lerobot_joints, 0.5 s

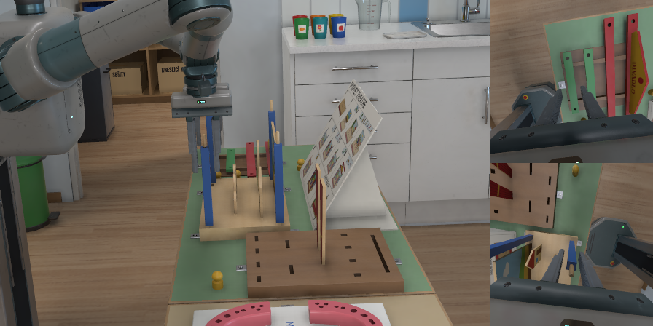R joints 116 27 -116 133 -82 64 10, 421 -96 146, 0 1 -100, -100 1 0, 36. L joints 91 79 -105 132 81 -80 -37, 408 412 54, 0 0 -100, 100 0 0, 46. Torso joints 656. Base. Camera 501 -1658 660, 0 95 -31, 100 -2 -4
{"right_j1.pos": 115.6, "right_j2.pos": 26.7, "right_j3.pos": -116.3, "right_j4.pos": 133.0, "right_j5.pos": -82.3, "right_j6.pos": 64.4, "right_j7.pos": 9.7, "right_grip.pos": 28, "left_j1.pos": 91.1, "left_j2.pos": 79.3, "left_j3.pos": -105.0, "left_j4.pos": 131.6, "left_j5.pos": 80.6, "left_j6.pos": -79.5, "left_j7.pos": -37.0, "left_grip.pos": 36, "t1.pos": 656.4, "forward.pos": 0.0, "left.pos": 0.0, "turn_left.pos": 0.0}

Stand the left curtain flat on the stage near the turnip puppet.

{"right_j1.pos": 122.6, "right_j2.pos": 28.8, "right_j3.pos": -111.5, "right_j4.pos": 131.2, "right_j5.pos": -70.9, "right_j6.pos": 68.5, "right_j7.pos": 3.9, "right_grip.pos": 28, "left_j1.pos": 91.0, "left_j2.pos": 79.2, "left_j3.pos": -105.0, "left_j4.pos": 131.6, "left_j5.pos": 80.5, "left_j6.pos": -79.4, "left_j7.pos": -37.0, "left_grip.pos": 36, "t1.pos": 657.0, "forward.pos": -0.1, "left.pos": -0.1, "turn_left.pos": 0.0}
